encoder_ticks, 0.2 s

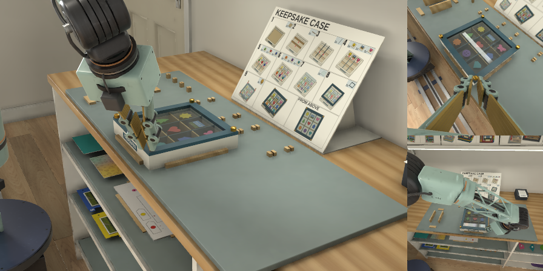R joints 117 53 73 26 73 -135, -235 -830 94, 50 5 -86, 9 -100 0, 13. Torso joints 48. Base. Camera -1074 -1293 546, 84 33 -43, 37 -93 0
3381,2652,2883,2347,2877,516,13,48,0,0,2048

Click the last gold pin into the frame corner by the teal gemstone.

3381,2654,2884,2347,2875,515,7,48,0,0,2048
